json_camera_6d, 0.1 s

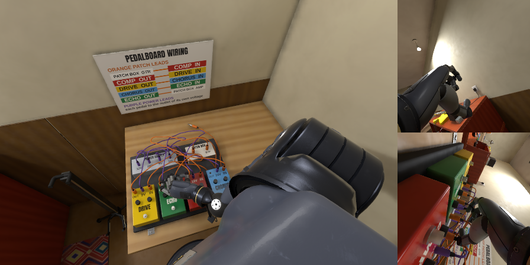R -95 173 695, -32 -47 82, -94 22 -25, 27, tips 14 22 109, 15 83 109, 6 44 74, -10 40 65, -22 39 58. L -537 156 274, -62 -16 77, 36 81 47, 33, tips 15 -13 110, 15 -80 110, 7 -43 74, -10 -40 66, -21 -39 60. Base. Head -46 52. Camera 750, 0 -62 -79
{"right": {"position": [-0.095, 0.173, 0.695], "rotation": [0.061, 0.856, 0.513, -0.944, 0.216, -0.249], "gripper": 0.027, "thumb": [0.014, 0.022, 0.109], "index": [0.015, 0.083, 0.109], "middle": [0.006, 0.044, 0.074], "ring": [-0.010, 0.040, 0.065], "little": [-0.022, 0.039, 0.058]}, "left": {"position": [-0.537, 0.156, 0.274], "rotation": [0.695, -0.566, 0.444, 0.361, 0.808, 0.466], "gripper": 0.033, "thumb": [0.015, -0.013, 0.110], "index": [0.015, -0.080, 0.110], "middle": [0.007, -0.043, 0.074], "ring": [-0.010, -0.040, 0.066], "little": [-0.021, -0.039, 0.060]}, "base": [0.000, 0.000, 0.000], "head": [-0.804, 0.906]}

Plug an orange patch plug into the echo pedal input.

{"right": {"position": [-0.081, 0.180, 0.668], "rotation": [0.089, 0.893, 0.441, -0.946, 0.214, -0.244], "gripper": 0.053, "thumb": [0.016, -0.003, 0.106], "index": [0.014, 0.091, 0.108], "middle": [0.006, 0.044, 0.075], "ring": [-0.010, 0.040, 0.065], "little": [-0.021, 0.040, 0.058]}, "left": {"position": [-0.534, 0.156, 0.272], "rotation": [0.695, -0.566, 0.444, 0.359, 0.808, 0.468], "gripper": 0.034, "thumb": [0.015, -0.013, 0.110], "index": [0.015, -0.081, 0.110], "middle": [0.007, -0.043, 0.074], "ring": [-0.010, -0.040, 0.066], "little": [-0.021, -0.039, 0.060]}, "base": [0.000, 0.000, 0.000], "head": [-0.805, 0.906]}
